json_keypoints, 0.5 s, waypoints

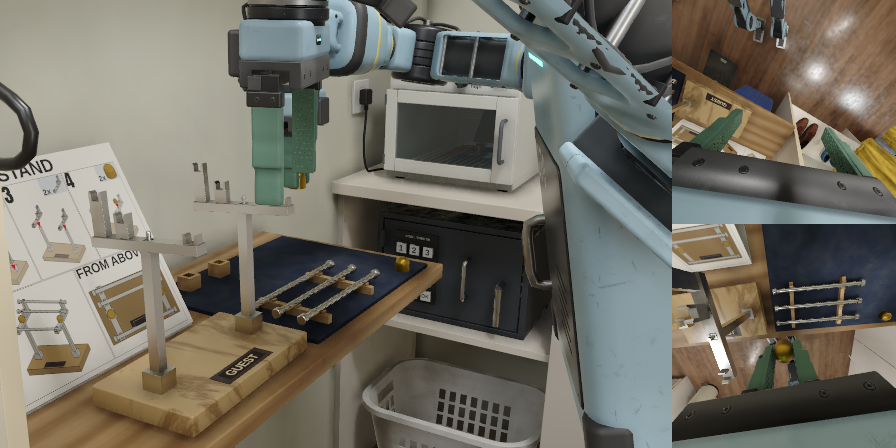R 412 -221 234, -2 1 -100, -20 -98 0, 25. L 321 206 334, 0 0 -100, 0 100 0, 110. Base. Camera 181 787 462, 16 -95 -28, -98 -17 2
{"right": {"points": [414.8, -222.2, 353.9, 417.0, -199.3, 233.9, 407.8, -243.5, 233.8]}, "left": {"points": [321.5, 205.5, 454.0, 321.3, 270.6, 334.0, 321.5, 140.6, 333.9]}, "base": [0.0, 0.0, 0.000]}

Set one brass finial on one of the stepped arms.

{"right": {"points": [479.1, -41.0, 400.2, 473.9, -29.7, 280.5, 476.7, -49.5, 280.1]}, "left": {"points": [321.5, 205.9, 453.9, 321.4, 270.9, 333.9, 321.6, 140.9, 333.9]}}
